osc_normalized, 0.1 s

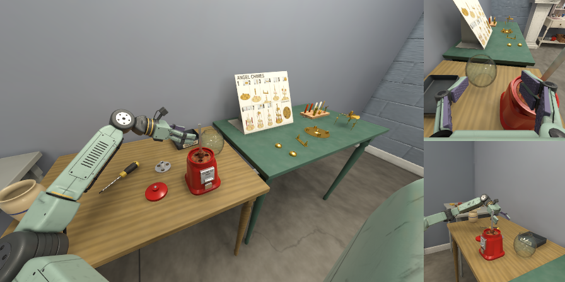R 738 -255 206, -5 -89 -45, -100 5 2, 99. Base. Camera 230 -49 521, 70 -46 -55, -55 -83 0

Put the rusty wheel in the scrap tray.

[-0.118, 0.065, 0.020, 0.050, 0.000, -0.019, -0.65, 0.000, 0.000, 0.000]
